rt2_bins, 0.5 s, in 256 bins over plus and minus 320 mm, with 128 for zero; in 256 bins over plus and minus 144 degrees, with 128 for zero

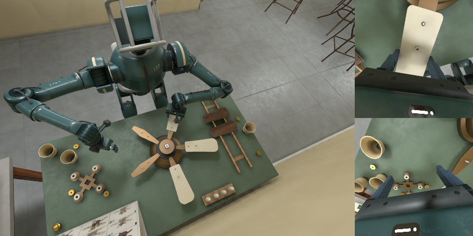R 381 -298 196, 0 0 -100, 56 83 0, 110. L 301 116 95, 0 0 -100, -57 -82 0, 70. Base. Camera 681 -127 1024, -36 25 -90, 37 92 11

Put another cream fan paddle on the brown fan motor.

0 128 128 128 128 128 128 0 128 128 128 128 128 128 57 128 128 128
